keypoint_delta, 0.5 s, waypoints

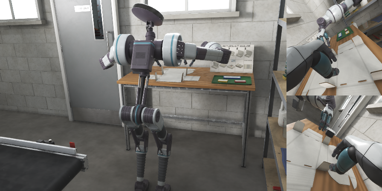R 428 577 2600, -25 95 18, -80 -31 51, 28, tips 22 34 153, 30 82 154, 6 83 154. L 165 564 2584, 28 96 -2, -95 28 11, 28, tips 22 -33 153, 30 -82 155, 6 -82 154. Base. Camera 1519, -2 33 95, 100 5 0

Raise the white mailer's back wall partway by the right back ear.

R480495518530502481522516473t500500500i500500500m500500500 L606526421470500523479510509t500500500i500500500m500500500 B500500500
